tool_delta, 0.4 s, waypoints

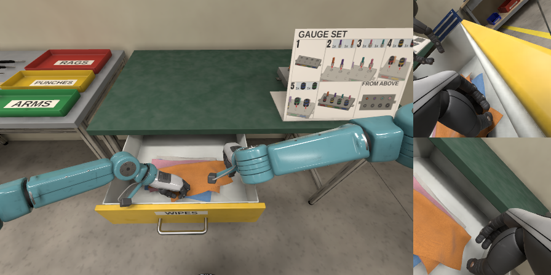R 73 497 306, 0 100 3, -7 -3 100, 30, tips 15 25 124, 21 69 125, 4 69 125. L -107 601 257, 6 100 0, -99 6 -9, 7, tips 16 -40 121, 20 -60 124, 4 -63 123. Base. Head 0 49. Camera 1310, 0 75 66, 100 0 0

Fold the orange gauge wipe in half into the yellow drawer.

R500500500500500500501t500500500m500500500 L500498500500500500511t499510504i501496502m500499502
